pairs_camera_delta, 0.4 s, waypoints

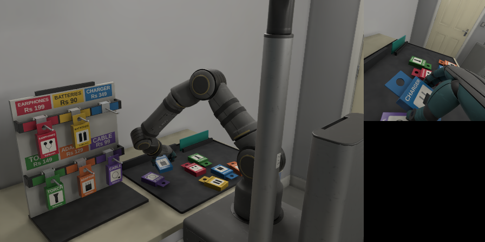R -78 159 1321, -16 69 70, 89 -21 40, 51, tips 12 6 104, 18 69 105, 3 70 105. Base. Camera 682, 0 -94 -34

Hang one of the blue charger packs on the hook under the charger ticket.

position x=-52 y=-41 z=-92 rotation rx=+26.9 ry=-6.4 rz=+10.5 grip=-15 thumb thumb_x=+0 thumb_y=+14 thumb_z=-1 index index_x=-1 index_y=-10 index_z=-1 middle middle_x=+0 middle_y=-5 middle_z=-1 | base forward=+0 left=+0 turn_left=+0.0
